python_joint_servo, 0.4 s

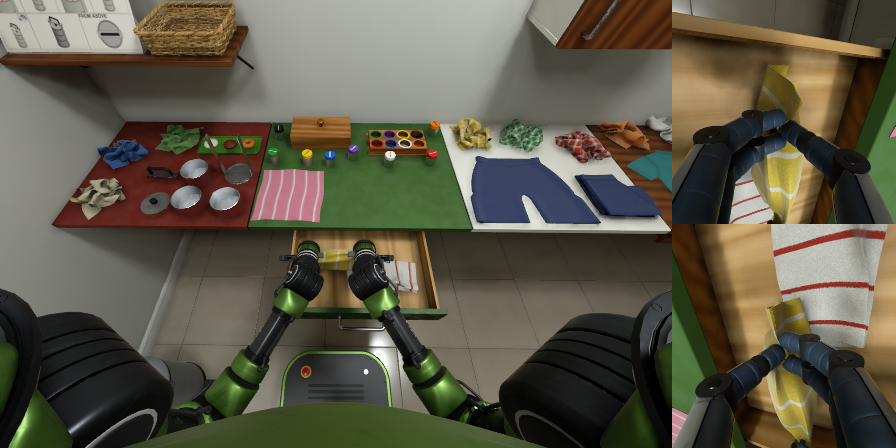R joints -32 -16 118 -38 -52 -136, 460 -80 796, 36 0 -93, -93 3 -36, 0, tips 0 -7 146, 12 5 148, -12 5 147. L joints -32 -17 118 -37 -50 -138, 460 79 791, 36 0 -93, 93 0 36, 0, tips 0 6 145, 12 -7 145, -12 -4 144. Torso joints 573. Base. Head 0 57. Camera 101 0 1565, 54 0 -84, 0 -100 0
right.servo_j([-0.553, -0.287, 2.066, -0.660, -0.903, -2.377])
right.gripper.move(0.000)
right.move_thumb(0.000, -0.007, 0.146)
right.move_index(0.012, 0.005, 0.148)
right.move_middle(-0.012, 0.005, 0.147)
left.servo_j([-0.550, -0.291, 2.055, -0.645, -0.874, -2.406])
left.gripper.move(0.000)
left.move_thumb(0.000, 0.006, 0.145)
left.move_index(0.012, -0.007, 0.145)
left.move_middle(-0.012, -0.004, 0.144)
torso.move(0.573)
base.move(0.000, 0.000, 0.000)
head.move(0.001, 1.002)

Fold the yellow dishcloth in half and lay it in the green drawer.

right.servo_j([-0.592, -0.337, 2.056, -0.725, -0.878, -2.287])
right.move_thumb(0.000, 0.002, 0.142)
right.move_index(0.012, -0.005, 0.144)
right.move_middle(-0.012, -0.002, 0.144)
left.servo_j([-0.589, -0.339, 2.040, -0.713, -0.845, -2.313])
left.move_thumb(0.000, 0.002, 0.143)
left.move_index(0.012, 0.000, 0.142)
left.move_middle(-0.012, -0.001, 0.142)
